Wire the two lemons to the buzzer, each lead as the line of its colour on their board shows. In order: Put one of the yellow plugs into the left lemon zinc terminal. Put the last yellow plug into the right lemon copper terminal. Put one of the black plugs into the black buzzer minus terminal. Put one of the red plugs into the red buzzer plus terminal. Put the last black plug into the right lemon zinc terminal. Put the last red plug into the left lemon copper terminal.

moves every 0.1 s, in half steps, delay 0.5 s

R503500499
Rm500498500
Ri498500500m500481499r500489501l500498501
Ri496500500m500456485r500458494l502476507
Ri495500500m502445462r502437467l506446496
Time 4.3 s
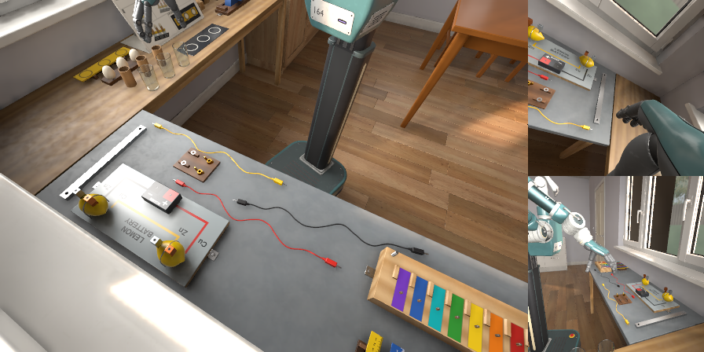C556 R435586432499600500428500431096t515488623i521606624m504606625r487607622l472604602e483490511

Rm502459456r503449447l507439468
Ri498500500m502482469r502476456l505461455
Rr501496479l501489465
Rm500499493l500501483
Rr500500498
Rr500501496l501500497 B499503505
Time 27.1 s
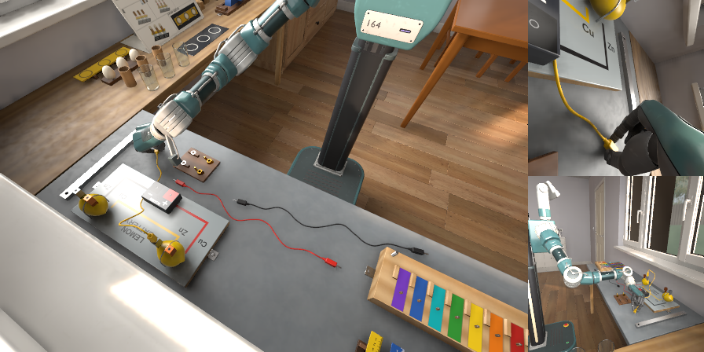C556 R416654381489589545403499478002t515534625i516559627m507544575r490541566l479539559e485606438

Rm500500497r500500497l501500498
Rm500500497l500500498
R504492500t502520493i504478491m500500497r499500497l500500498
R504480500t502521492i504477490m500500497l500500498
R499456497496500500500t502520493i504478491m500500497r500500497l500501498
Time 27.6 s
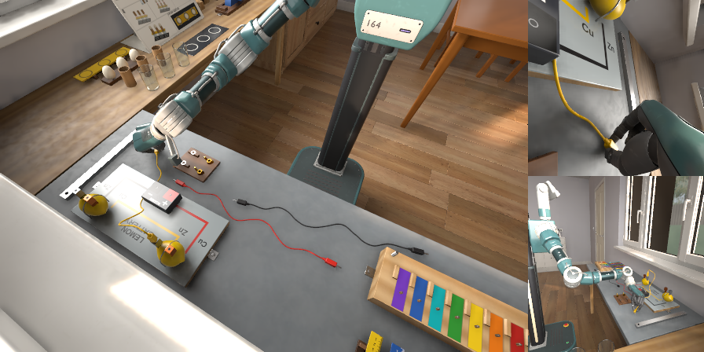C556 R416654381489589545403499478000t515536624i516557626m507544572r490541564l479539557e485606438

R494436490487502499500t502514495i502484494m500500497r500501497l500501498
R487420479472504497500t502510497i500489496m500500497
R483412467456506495500t503510497m500500497l500501499
R477410461446508496500m500501498r500501499
R477412456442510496500l500501499
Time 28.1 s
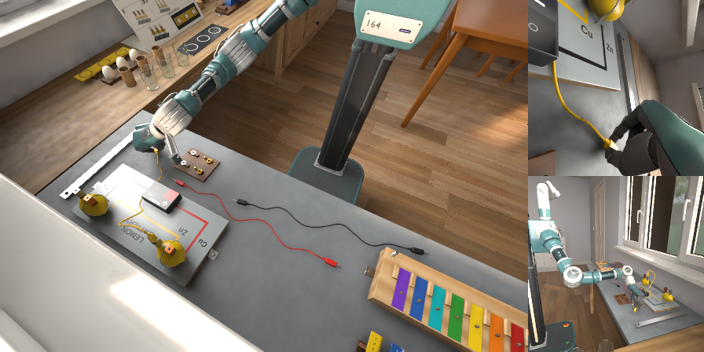C556 R416652381489589545403499478000t514536624i518557626m507544567r490540559l479539553e485606438

R475414455442510496500
R475414453442508496500r500501499
R475418453442508496500e495494481
R474420450442510496500e498494476
R474426445442510496500
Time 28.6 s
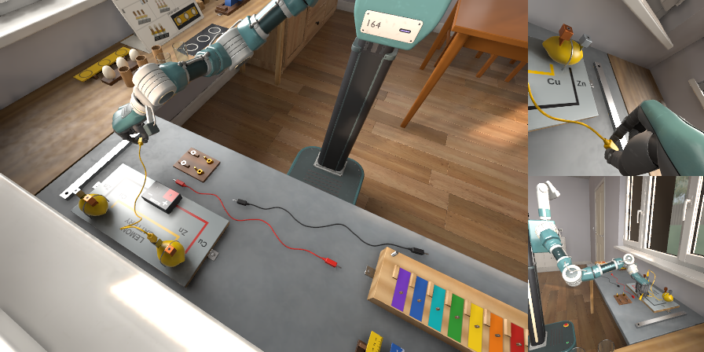C556 R412633373493599515402496483001t515535624i516557626m507545563r490542557l478541551e483603440

R474434438444508497500
R474450438448508497500
R475466436453508498500
R480492439455508497500t501512496i502487495
R485518443457506498500t502515495i503485494
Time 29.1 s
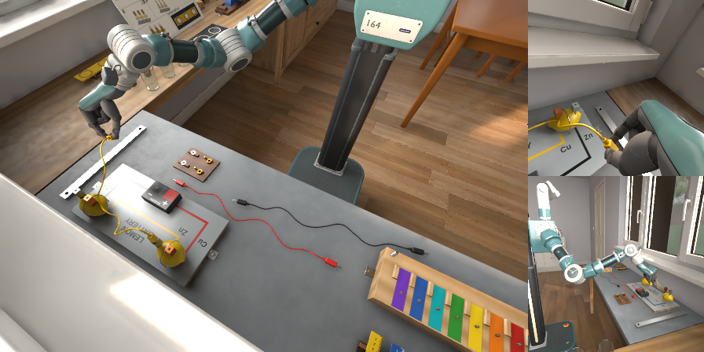C556 R404611357496592461400494495001t515535624i516557626m507545563r490543556l478542551e482602433

R487542444455508497500t502517494i503483493
R488558442453508498500t502519493i503481492
R492564447460508497500t503521492i503479491
R496562460473506498500t503522492i504478491
R498546476
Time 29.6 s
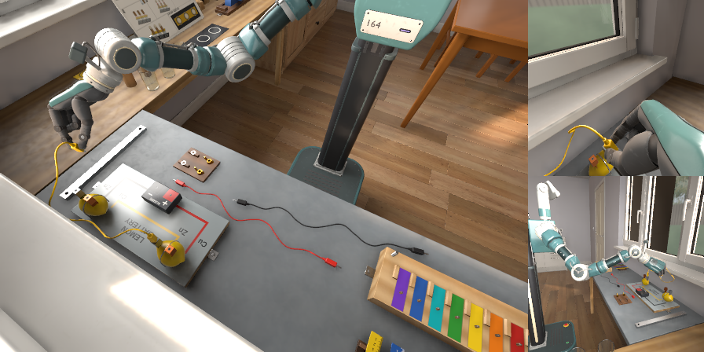C556 R398604341496572431400497503001t515535624i516557626m507545563r490543556l478542551e484602424

R501532487495502501500t504518494i499482492
R501516494t506511497i500488495
R504508498t506510497i500489496
Ri501490497
hold
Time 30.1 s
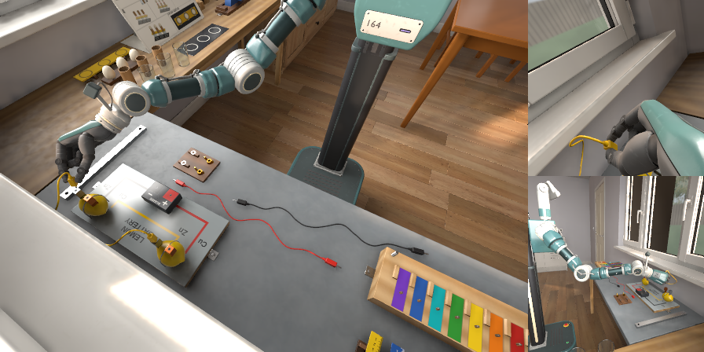C556 R395618328493547412400501508000t513536624i519556626m507545563r490543556l478542551e491606416

Rt501511497
hold
hold
R502500504502500504500
R501502505504500509500
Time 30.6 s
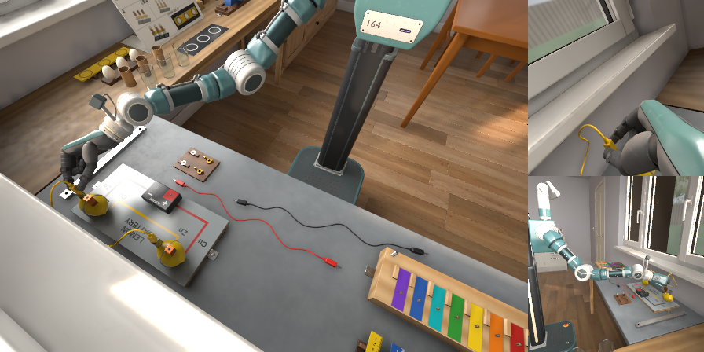C556 R395621326492546412400500509001t517535624i516557626m507545563r490543556l478542551e492606414

R501506505504500514500
R502506504502500513500
R503504502502500508500
hold
R504498500
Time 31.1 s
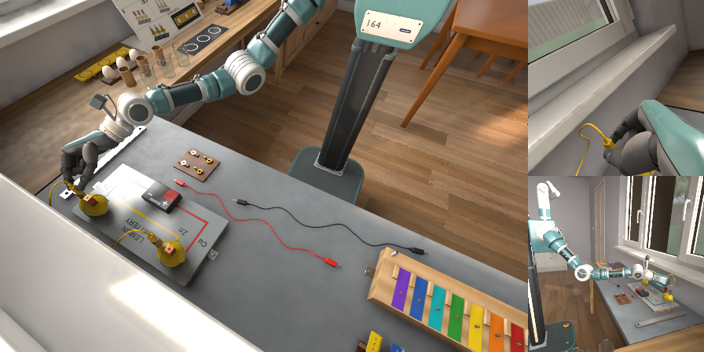C556 R395622327491547412400498509001t517535625i516557626m507545563r490543556l478542551e492607414

hold
Rt500510497i502488496
R504500500
R506502501
R506506501
R503506502
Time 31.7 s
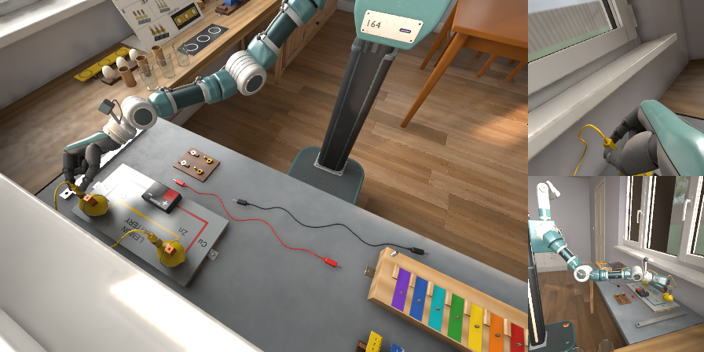C556 R395623327488548413401491508001t517535625i516557626m507545563r490543556l478542551e492608415

R503508502
R502506501
R504506500
R504508500t500511496i501487495
R504508500t500514495i502485494
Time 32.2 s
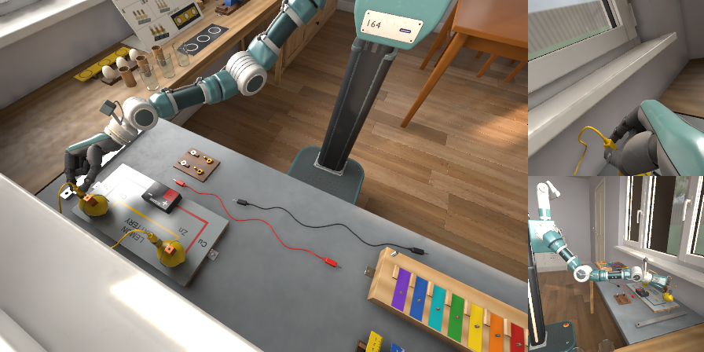C556 R395624327489548413401491508001t516535625i517557626m507545563r490543556l478542551e493608415

R503508499t500516494i502483493
R503498499500500500500t500519493i503481492
hold
hold
hold
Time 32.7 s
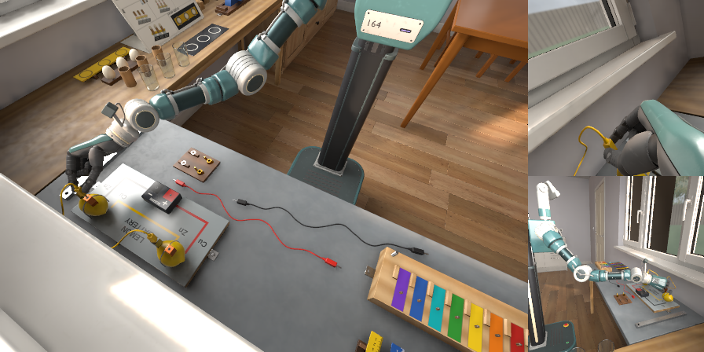C556 R395625327488548413401491509001t516535624i516557626m507545563r490543556l478542551e493608415

hold
hold
R504494500501500498500t501521493i504479491
R504490500t501522492i504478490
R504486500t501519493i504481492
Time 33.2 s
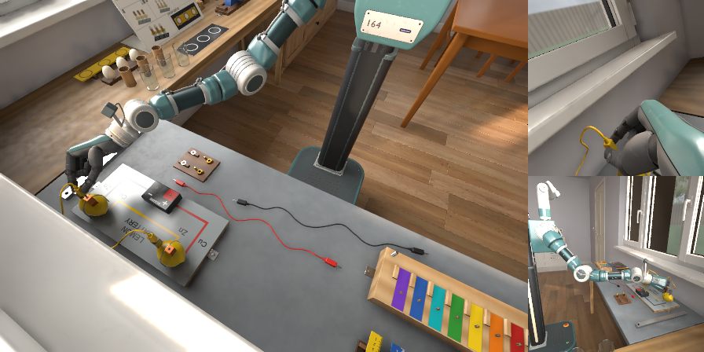C556 R395625327488548413401491509000t516536624i516557626m507545563r490543556l478542551e492608415

R503482502t501512496i502487495
Rt503510497i499489496
Rt506509498
Rt506510497
Rt504511497
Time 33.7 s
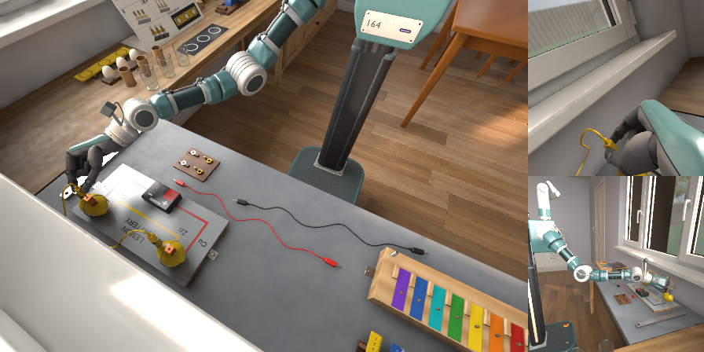C556 R395625327489548413401492508000t515536624i517557626m507545563r490543556l478542551e493608415

hold
hold
hold
hold
hold
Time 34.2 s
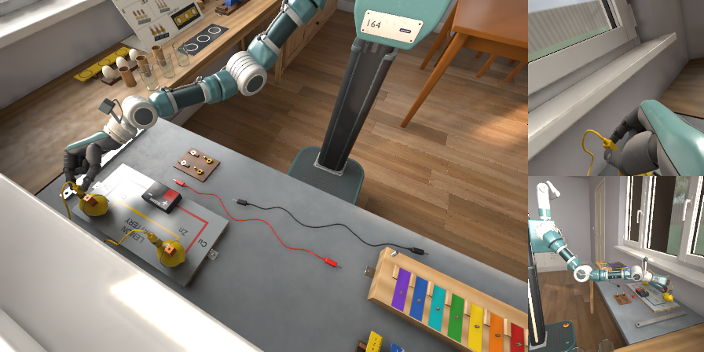C556 R395623327489548413401492509001t516535625i516557626m507545563r490543556l478542551e493608415

R503498499
R504502498501500498500
R504506498
R504508500
R504506500
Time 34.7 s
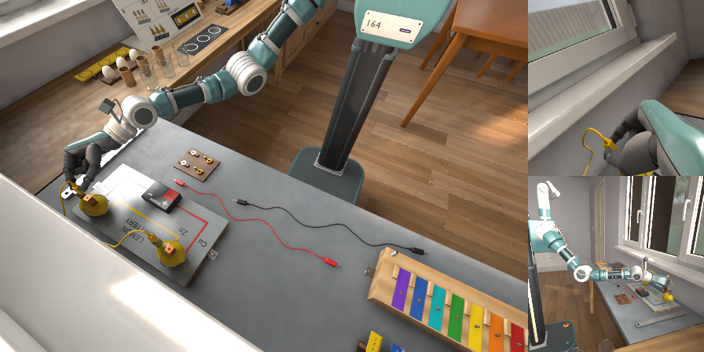C556 R395623327489548413401492509001t516535625i516557626m507545563r490543556l478542551e493608415

R503506502
R503506499t500511496i501489496
R502506501
R502504501
R503504502
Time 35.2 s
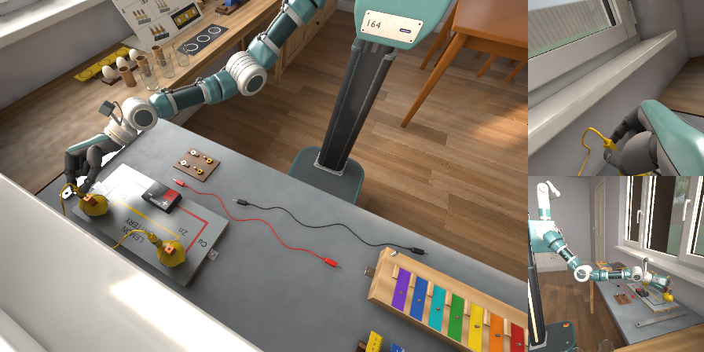C556 R395625327489549413401493509001t516535625i516557626m507545563r490543556l478542551e493608415

Rt501512496i502488496
Rt500515496i502486495
Rt501517495i503484494
Rt500518494i503482493
R504502500t501523491i504477490
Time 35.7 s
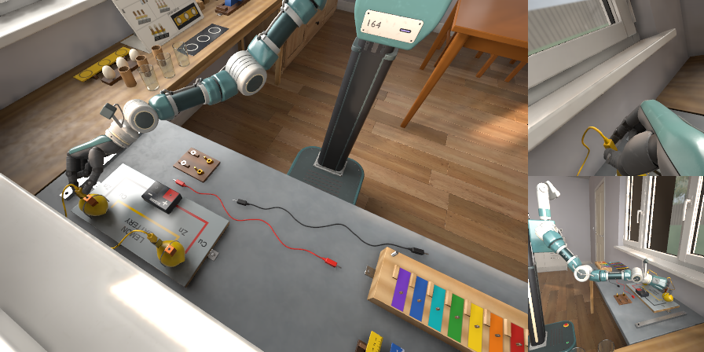C556 R395626327489548413401493509001t516535624i516557626m507545563r490543556l478542551e492607415

R505506499t502530487i506470485
R507510500t502531486i506469484
R508514498
R508516498
R508516498
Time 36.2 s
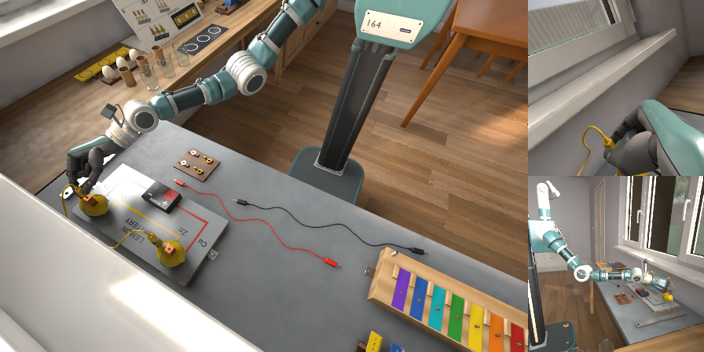C556 R395626327489548413401493509001t516535625i516557626m507545563r490543556l478542551e492607415

R508520498
R510524499
R511526497
R512530495
R512530495
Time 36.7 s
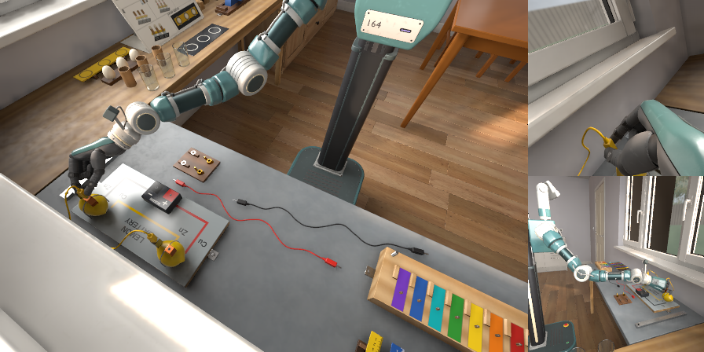C556 R396627327489548413401492509000t516536624i517556626m507545563r490543556l478542551e493608415

hold
R511524497
hold
hold
R505510499503498499500t499519493i503478491
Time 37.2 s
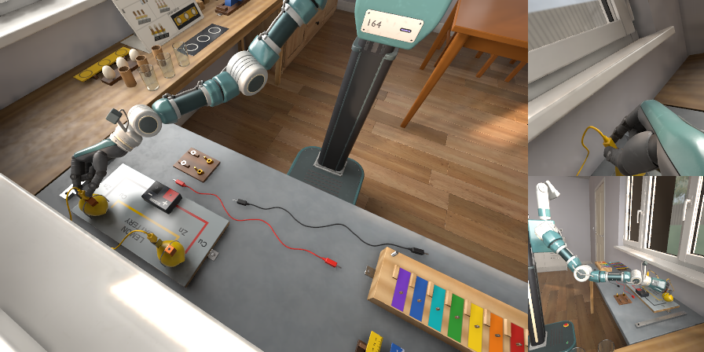C556 R396629327488547413401492509000t517537624i517557626m507545563r490543556l478542551e493608415

R500496500500500500500t500505499i501495499
R500494500t500499500i500501500
R502494501t500499500i499501500
R505494512t500499499i499502499
R507492527t501499499i500502499
R511488553t500494499i499507499m500500502r500499502l500499501
R516480567499498502500t499491500i499510500m500501504r500497503l501498505
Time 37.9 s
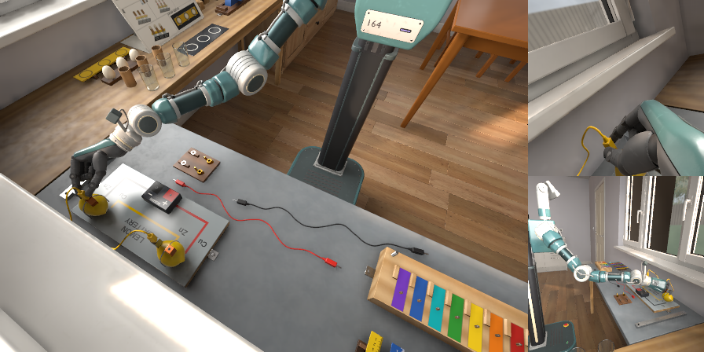C556 R395629327488547413401491509001t517535625i517558626m507545563r490543556l478542551e493608415

R523472564t498493500i499507500m500499504r500498506l500499504
R533466547502496501500i499503500m500498507r500499504l501498504
R555472521503492502500m499498507l500499504
R581480501505490503500m500498504r500500502l501499504
R607490484507484504500m500500502r500500502l500501503
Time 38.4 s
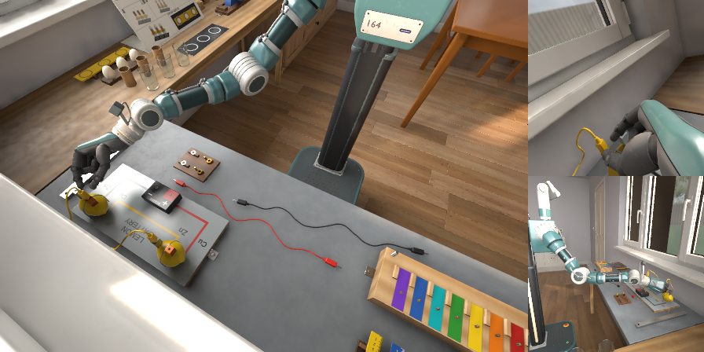C556 R397627335488547413401491509011t517529624i516565625m507545565r490541558l478540552e495612423

R623492477509480505500i500499500m500501502r500500502l500500502
R630496472509478505500m500501502r500500502l500500501
R630496472509478505500r500500502
R632498469510476506500r500500502
R631498470510476506500e532516524
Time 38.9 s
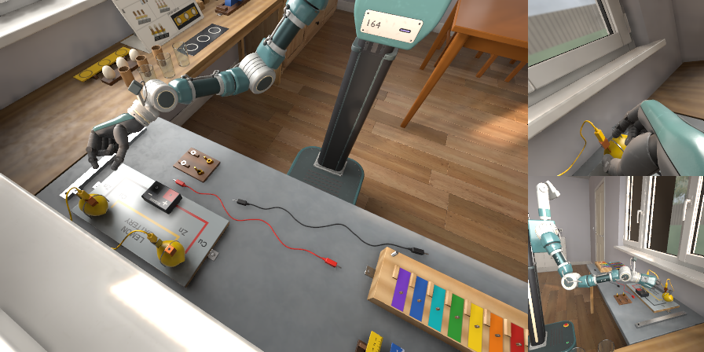C556 R409621341491549413401489504014t516526624i515569625m506543572r490540563l479539558e500618431

R631498470510476506500
R631498470510476506500
R631498470510476506500
R631498470510476506500
R629496469510476506500
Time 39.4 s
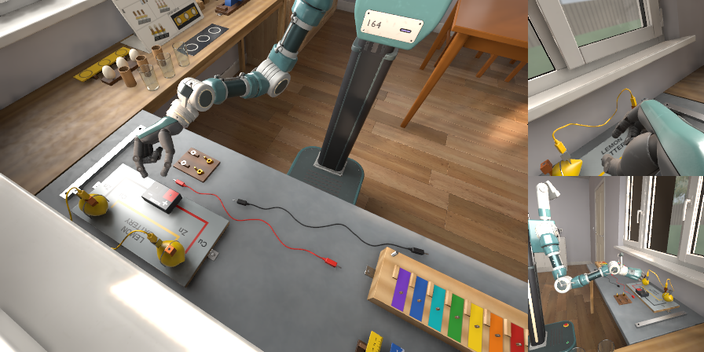C556 R441621334504556417402485485015t516526624i515568625m507543574r490540566l478539559e513626436

R629498469510478506500e515504502
R631498470510478506500e502500504
R631500470510476506500e508502495
R631498470510476506500e498500487
R631498470510476506500e495498481
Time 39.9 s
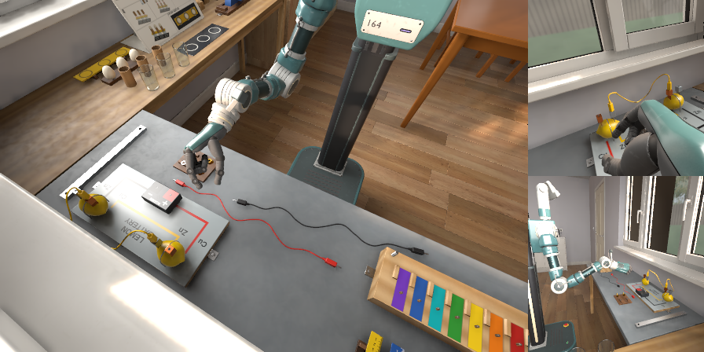C556 R473621327517564425408482465015t516526624i515568625m507543574r490540566l479539559e523629439

R630500472510478506500e482494475
R631504470511478504500e492496465
R629506469510478506500e485492459
R631508470510476506500e489490452
R628512471510476506500e481486445
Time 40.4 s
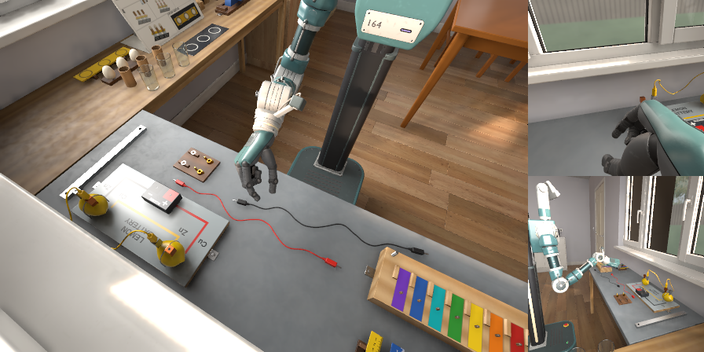C556 R506621320526571435418482446015t516526624i515568625m507543574r490540566l479539559e526630437

R630514472511476504500e474478434
R628518471510478506500e467470425
R626524472510478506500e476466419
R626530472510478506500e508474423
R626534472510478506500e540484433
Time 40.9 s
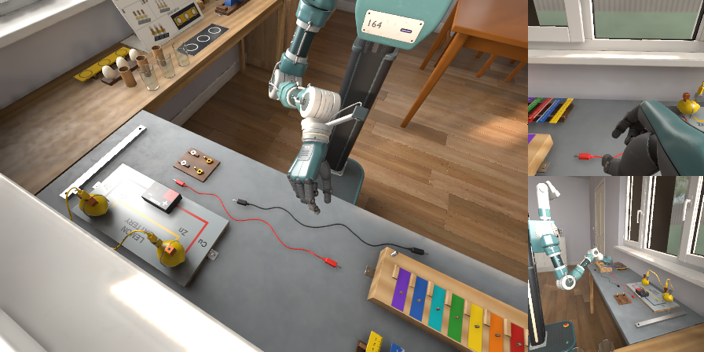C556 R538622312534578448430484430015t516526624i515568625m507543574r490540566l479539559e524629428

R626538472510478506500e561492440
R621544471510478506500e565492445
R610546474510482503500e552484447
R597550478505488503500e526472444
R569554485503494502500e502468450
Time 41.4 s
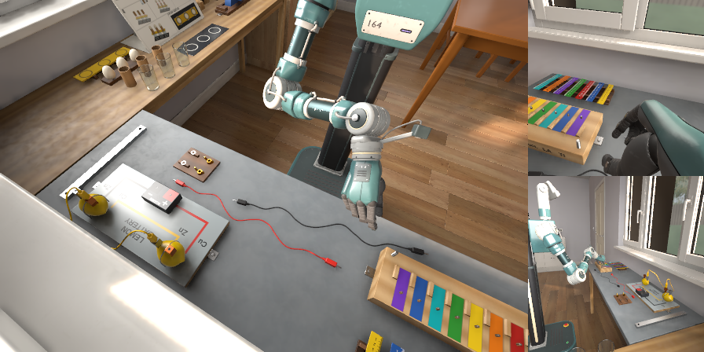C556 R573629305538585463447488416015t516526624i515568625m507543574r490540566l479539559e523622407

R542556492e490472462
R518546497e487482479
R504534500e489490491
R499518502
hold
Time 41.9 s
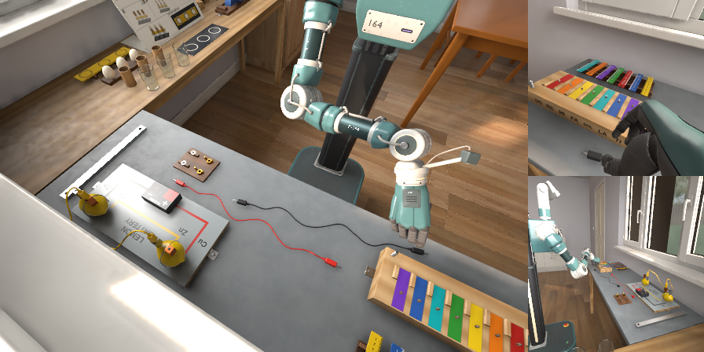C556 R598640299539588474459492409015t516526624i515568625m507543574r490540566l479539559e533619396

hold
hold
R502502501
R501506498500502500500e498494492
R500508496500504500500e495490488
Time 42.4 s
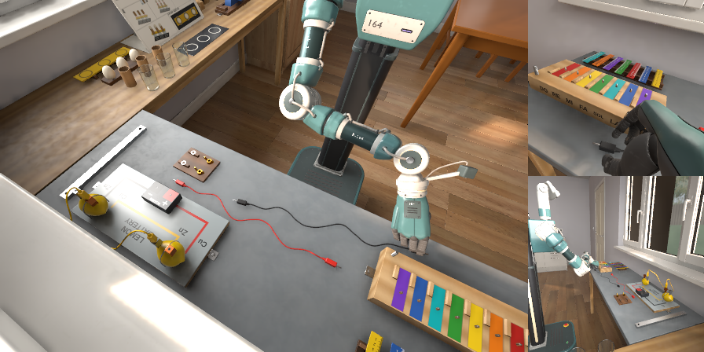C556 R601649298540588475460492409015t516526624i515568625m507543574r490540566l479539559e531615391

R500508493500504500500e496488486
R500510496500504500500e499492490
R500510496498504499500e499492490
R501510498500504500500e497492489
R500512500500504500500e497490489
R502512501e494490490
R499510502e492490490
